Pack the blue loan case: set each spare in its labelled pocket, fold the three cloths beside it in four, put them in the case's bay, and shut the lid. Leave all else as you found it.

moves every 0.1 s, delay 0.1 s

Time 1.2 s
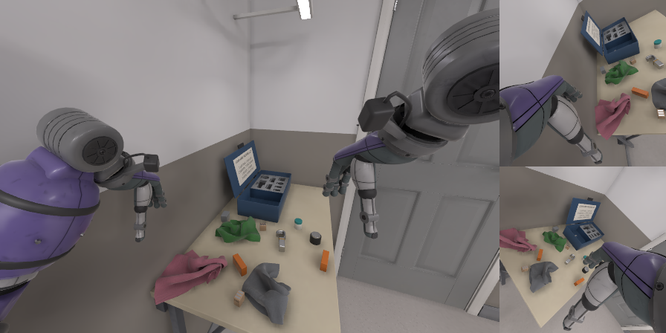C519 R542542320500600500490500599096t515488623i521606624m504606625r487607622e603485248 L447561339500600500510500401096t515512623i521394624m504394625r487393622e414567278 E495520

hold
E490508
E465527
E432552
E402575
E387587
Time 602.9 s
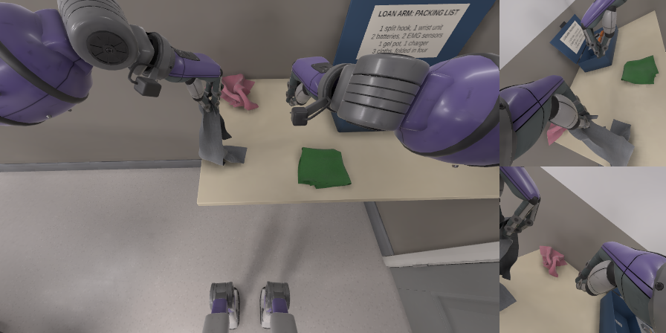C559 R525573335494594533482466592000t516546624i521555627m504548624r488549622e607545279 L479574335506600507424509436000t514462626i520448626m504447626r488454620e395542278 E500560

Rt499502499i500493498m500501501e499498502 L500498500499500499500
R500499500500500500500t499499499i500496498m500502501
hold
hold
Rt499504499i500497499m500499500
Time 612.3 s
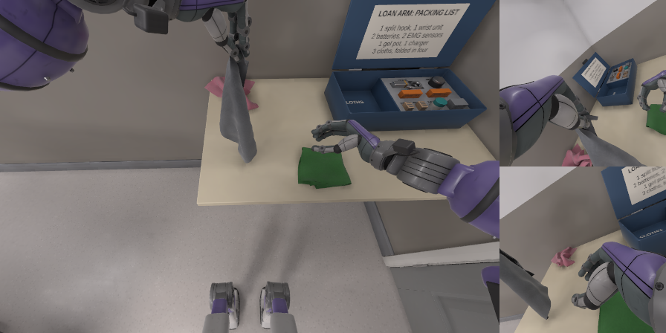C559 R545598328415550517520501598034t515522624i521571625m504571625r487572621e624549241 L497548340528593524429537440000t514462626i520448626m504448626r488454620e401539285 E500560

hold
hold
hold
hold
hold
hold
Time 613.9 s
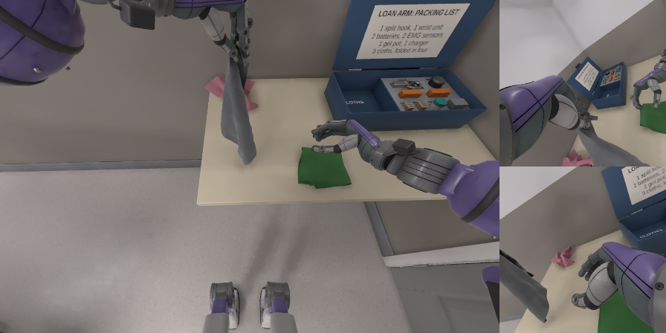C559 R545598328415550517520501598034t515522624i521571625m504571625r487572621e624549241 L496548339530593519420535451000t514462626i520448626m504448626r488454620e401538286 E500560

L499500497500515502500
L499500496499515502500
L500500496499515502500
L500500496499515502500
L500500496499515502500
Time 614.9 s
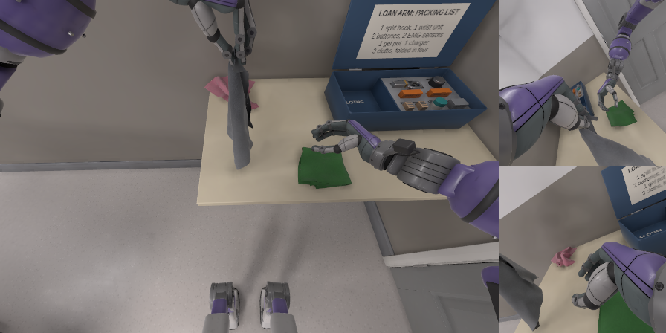C559 R545598328415550517520501598034t515522624i521571625m504571625r487572621e624548241 L496548334528596500404528501000t514462626i520448626m504448626r488454620e410538292 E500560

L500500495500515502500
L500500496500515503500
L500500496501515503500
L500500495502515503500
L500500494502515503500
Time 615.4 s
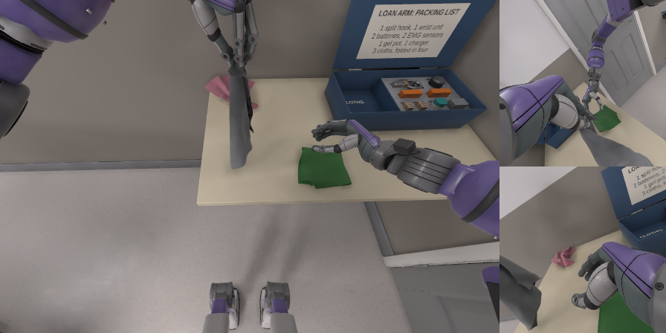C559 R545598328415550517520501598034t515522624i521571625m504571625r487572621e624549241 L495548331523597494407524527000t514462626i520448626m504448626r488454620e417537297 E500560

L500500494501515503500
L500500495501515503500
L500500495502515502500
L500500494502514502500
L500500494502515503500e511492505
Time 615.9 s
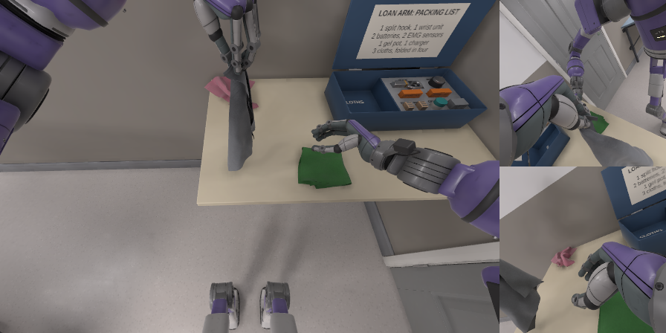C559 R545598328415550517520501598034t515522624i521571625m504571625r487572621e624549241 L495548328517598492417519553000t514462626i520448626m504448626r488454620e424535300 E500560

L500500494502515503500
L500499494502515503500
L500500494502515503500
L500500494502515503500e511491504
L500500494501513503500e507486503
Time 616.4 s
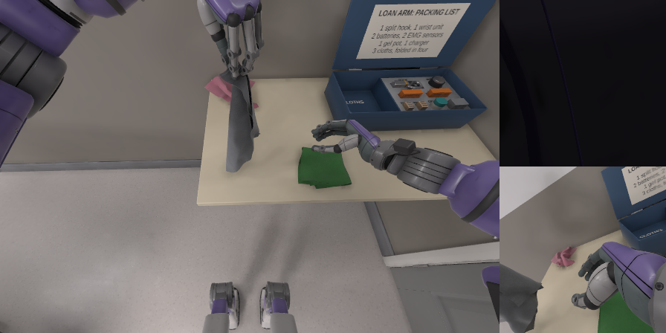C559 R545598328415550517520501598034t515522624i521571625m504571625r487572621e624548241 L495548325509599492434512575000t514462626i520448626m504448626r488454620e430531303 E500560

L500499494501512502500e505485502
L500500495501510501500e504488502
L500500497501508501500e503491501
hold
hold
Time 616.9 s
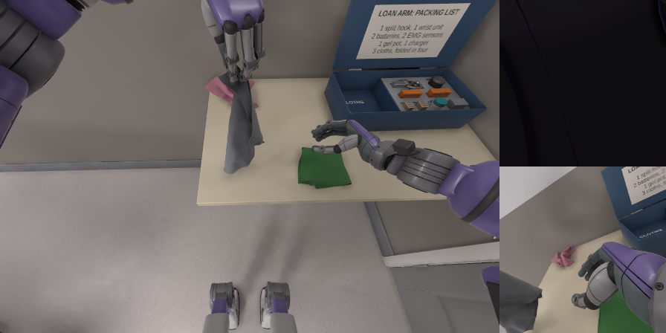C559 R545598328415550517520501598034t515522624i521571625m504571625r487572621e624548241 L494548323505600492449509586000t514462626i520448626m504448626r488454620e432525304 E500560

hold
hold
hold
hold
hold
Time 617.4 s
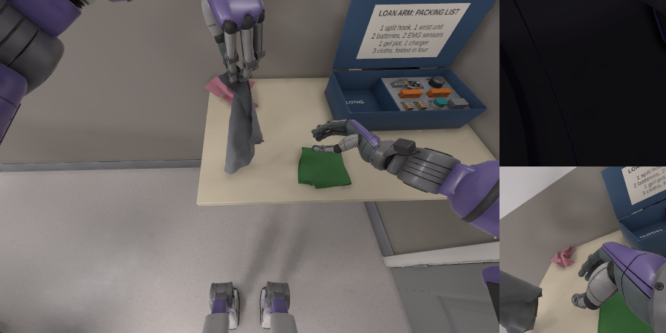C559 R545598328415550517520501598034t515522624i521571625m504571625r487572621e624548241 L494548323505600492449509586000t514462626i520448626m504448626r488454620e432525304 E500560

hold
hold
hold
hold
hold
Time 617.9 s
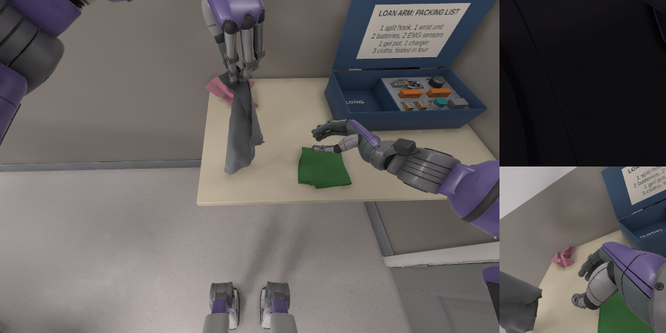C559 R545598328415550517520501598034t515522624i521571625m504571625r487572621e624548241 L494548323505600492449509586000t514462626i520448626m504448626r488454620e432525304 E500560

hold
hold
hold
hold
hold
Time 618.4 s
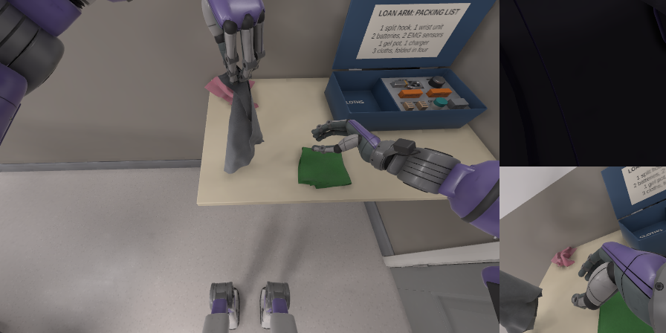C559 R545598328415550517520501598034t515522624i521571625m504571625r487572621e624548241 L494548323505600492449509586000t514462626i520448626m504448626r488454620e432525304 E500560

hold
hold
hold
hold
hold
hold
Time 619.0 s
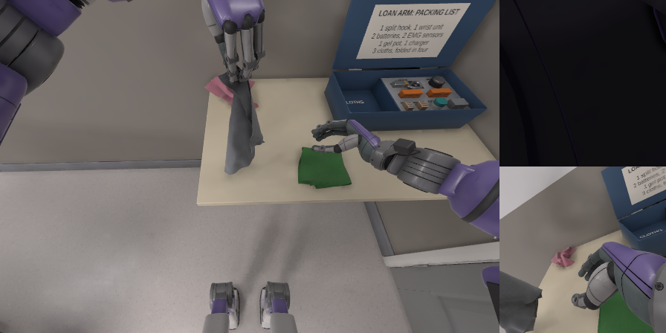C559 R545598328415550517520501598034t515522624i521571625m504571625r487572621e624548241 L494548323505600492449509586000t514462626i520448626m504448626r488454620e432525304 E500560

hold
R498500499500502500500 L500500500500498500500
R495500499501503500500 L500500501500495500500
R491500498501505501500 L500500502500491500500
R489499498500506501500e495515495 L499500503500488500500
R487499498500507501500e493517495 L499500503500487500500
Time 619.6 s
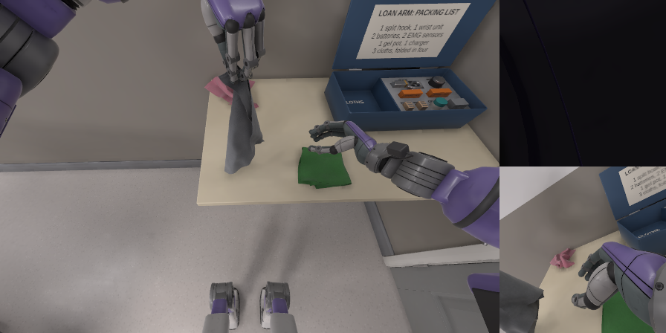C559 R542598327416550523526500597034t515522624i521571625m504571625r487572621e622554238 L494548323505600493439509579000t514462626i520448626m504448626r488454620e429526303 E500560

R487499498501508501500e491521494 L500500503500486500500
R487500497501508501500 L500500503500485500500
R486500497501508501500 L500500503500485500500
R486499498501508501500 L500499504500485499500
R486499498501508501500 L500500504500485499500
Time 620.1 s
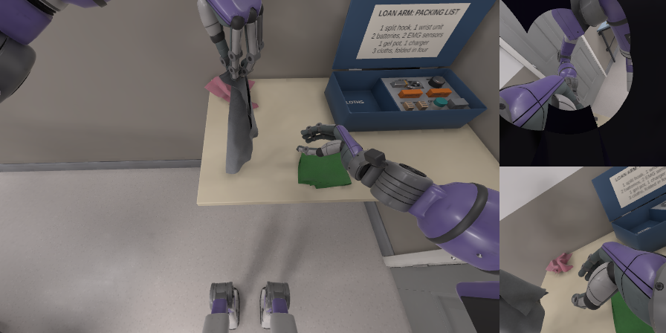C559 R535597326420548535540499592034t515522624i521571625m504571625r487572621e616566235 L494548325507600494420509560000t514462626i520448626m504448626r488454620e423527300 E500560

R486499497500508501500 L499500504500486500500
R486499497500508502500 L499500503500485500500e487497494
R486500497501508502500 L500500503500485500500
R487500498501507501500 L500500503500486500500
R486500498501507501500 L500500504500486500500
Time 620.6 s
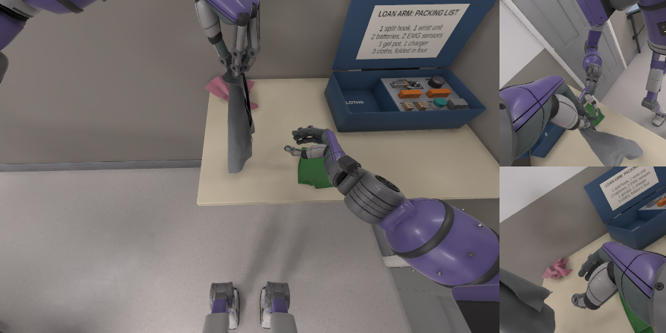C559 R528597326424545547553500585034t515522624i521571625m504571625r487572621e607579232 L494548327508600496407509536000t514462626i520448626m504448626r488454620e416527297 E500560

R486499498501508501500 L500499504500485500500
R486499497500508501500 L499500503500485500500
R486499497500508501500e476520498 L500500503501485500500
R487499498501507501500 L500500503501486500500
R488499498501507501500 L500500503500488500500e492495495
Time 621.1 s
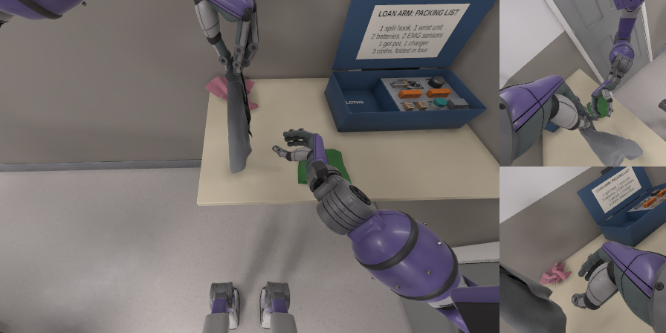C559 R521596325431543558564500577034t515522624i521571625m504571625r487572621e594590229 L494548329508600499401508510000t514462626i520448626m504448626r488454620e411526294 E500560

R490499498500505501500 L500500503500490499500
R493500499500504501500 L500500501500493499500
R497500500 L500500501500496500500
hold
R500500500 L500500500
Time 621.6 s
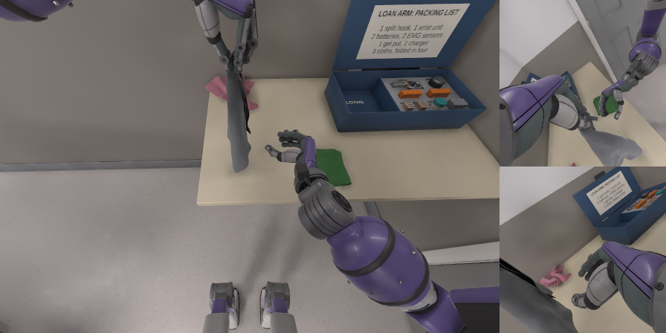C559 R518596324434542562569500573034t515522624i521571625m504571625r487572621e587594228 L494548330509600500400509499000t514462626i520448626m504448626r488454620e409525293 E500560

hold
hold
hold
hold
hold
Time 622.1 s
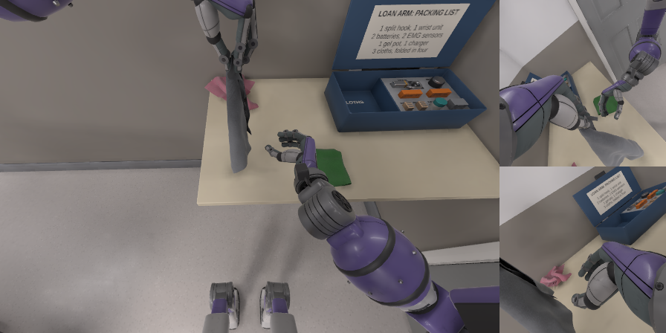C559 R518596324434542562569500573034t515522624i521571625m504571625r487572621e587594228 L494548330509600500400509499000t514462626i520448626m504448626r488454620e409525293 E500560

hold
hold
hold
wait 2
R498501501
R495501502
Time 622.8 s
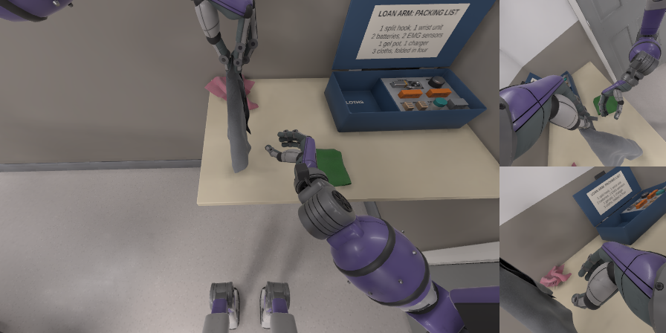C559 R518596324434542562569500573034t515522624i521571625m504571625r487572621e587594228 L494548330509600500400509499000t514462626i520448626m504448626r488454620e409525293 E500560

R492502503
R491502504
R490502505
R490503505
R490503506
